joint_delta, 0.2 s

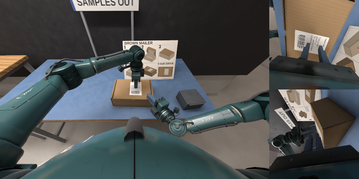R joints 68 47 -124 129 -49 -70 28, 415 -83 119, 88 45 -12, -13 1 -99, 10. L joints 79 6 -83 68 77 -91 -31, 519 -9 113, 1 0 -100, 100 -3 1, 30. Torso joints 403. Base. Head 0 49. Camera 108 0 528, 66 0 -75, 0 -100 0

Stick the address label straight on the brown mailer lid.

R514585503510466569531530 L485533498600494490565499 B500500500 E500500
